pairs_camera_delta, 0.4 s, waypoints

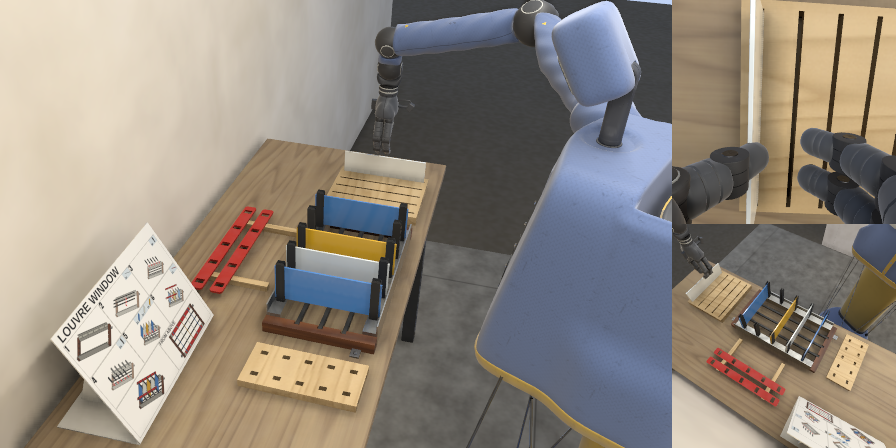R 157 -256 2287, -3 84 54, -27 51 -82, 23, tips 0 -23 176, 15 22 178, -15 22 178. Base. Camera 1213, 3 -83 -55

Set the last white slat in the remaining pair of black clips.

position x=+8 y=+4 z=+41 rotation rx=+0.6 ry=+0.0 rz=+0.1 grip=-1 thumb thumb_x=+0 thumb_y=+0 thumb_z=+0 index index_x=+0 index_y=+0 index_z=+0 middle middle_x=+0 middle_y=+0 middle_z=+0
